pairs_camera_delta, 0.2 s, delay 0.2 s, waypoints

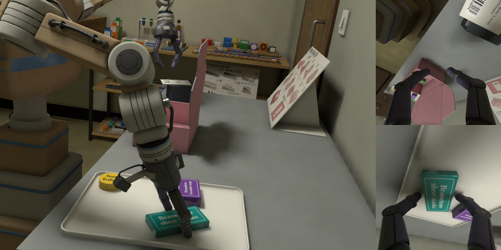R -21 176 735, 22 86 46, -43 -34 84, 71, tips 0 -44 146, 0 44 146. L -73 -216 1375, 3 100 1, 81 -3 59, 33, tips 0 25 146, 0 -25 147. Base. Camera 1212, 10 -94 -33

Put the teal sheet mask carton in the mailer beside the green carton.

R: position x=+0 y=+0 z=-1 rotation rx=+0.0 ry=+0.2 rz=+0.2 grip=-15 thumb thumb_x=+0 thumb_y=+8 thumb_z=+0 index index_x=+0 index_y=-8 index_z=+0 | L: position x=+0 y=+0 z=+0 grip=+1 thumb thumb_x=+0 thumb_y=+0 thumb_z=+0 index index_x=+0 index_y=+0 index_z=+0 | base forward=+1 left=+0 turn_left=+0.0
